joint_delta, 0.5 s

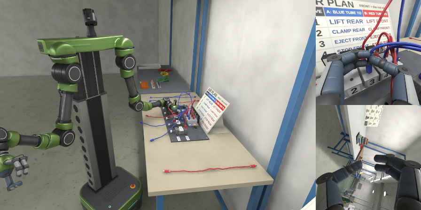R joints 75 13 114 40 -100 -80, 403 -612 282, 97 18 -16, 8 42 91, 24, tips 0 -21 130, 12 20 130, -12 20 131. L joints 78 5 79 83 -97 -10, 402 629 105, 94 35 -4, 34 -93 -11, 0, tips 0 9 129, 12 -5 130, -12 -8 131. Torso joints 661. Base. Camera 1108 -686 804, -57 72 -40, 78 62 0

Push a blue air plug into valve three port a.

R499500503499499502501t500500499i500500500m500500500 L499505470496504479501t500492495i500505498m500506497 B500500500
